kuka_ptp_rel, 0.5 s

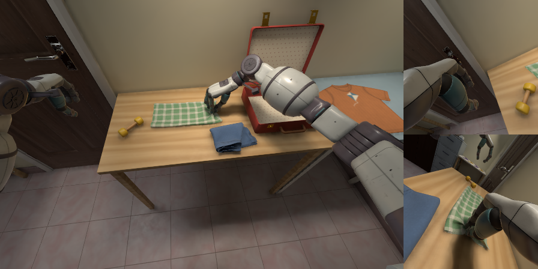R joints 78 37 -53 79 99 -69 -64, 772 -123 25, 0 18 -98, 3 98 18, 0, tips 21 45 155, 30 62 155, 6 61 155. L joints 41 47 -1 124 30 -84 34, 684 404 186, 20 4 -98, -96 -18 -21, 41, tips 22 -27 153, 29 -88 155, 6 -88 155. Torso joints 435. Base. Head -6 54. Camera 208 -8 600, 59 -6 -81, -10 -99 0

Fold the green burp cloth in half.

R: SET_thumb({thumb_x 4.5, thumb_y 32.4, thumb_z -17.1})
R: SET_index({index_x -1.5, index_y -23.5, index_z -11.9})
R: SET_middle({middle_x 1.1, middle_y -12.3, middle_z -6.6})
L: GRIP(41.0)
